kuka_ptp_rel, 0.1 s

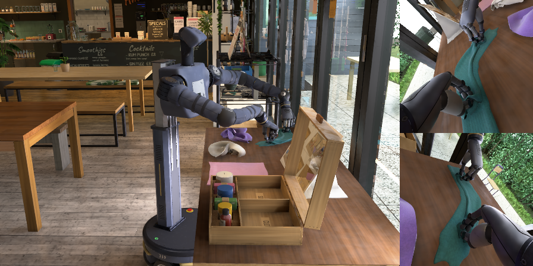R joints 69 -1 -93 84 50 -53 33, 455 207 20, 0 0 -100, 49 87 0, 1, tips 16 40 123, 24 55 126, 7 57 125, -10 42 58, -22 42 52. L joints 38 78 -54 85 117 -54 -68, 473 447 19, 0 0 -100, -56 83 0, 5, tips 15 -37 124, 24 -56 126, 7 -57 125, -10 -42 59, -22 -41 54. Torso joints 683. Base. Camera 1181 -1864 743, -47 83 -30, 87 49 -2

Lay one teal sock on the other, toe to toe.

R: PTP_REL {A1 -0.10, A2 0.30, A3 -0.05, A4 0.39, A5 -0.18, A6 -0.01, A7 0.14}
R: GRIP(52.4)
R: SET_thumb({thumb_x 0.5, thumb_y -4.7, thumb_z -0.5})
R: SET_index({index_x -2.4, index_y 0.7, index_z -1.1})
R: SET_middle({middle_x -1.1, middle_y 3.3, middle_z -1.9})
L: PTP_REL {A1 -0.08, A2 0.10, A3 0.02, A4 0.00, A5 0.12, A6 0.00, A7 -0.13}
L: GRIP(54.1)
L: SET_thumb({thumb_x 0.3, thumb_y 4.4, thumb_z -0.9})
L: SET_index({index_x 0.0, index_y -6.9, index_z -2.3})
L: SET_middle({middle_x -0.2, middle_y -5.1, middle_z -1.6})
